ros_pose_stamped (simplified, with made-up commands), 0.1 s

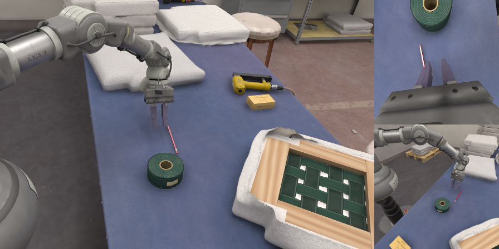R 636 -35 89, -23 -30 -93, -80 60 0, 26. Camera -83 -623 799, 67 44 -61, 61 -78 11
pose: {position: {x: 0.6357, y: -0.0346, z: 0.0889}, orientation: {x: 0.438, y: -0.878, z: 0.086, w: 0.171}}
gripper: {position: 0.0259}

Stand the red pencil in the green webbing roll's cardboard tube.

pose: {position: {x: 0.6682, y: -0.0583, z: 0.1177}, orientation: {x: 0.437, y: -0.884, z: 0.075, w: 0.149}}
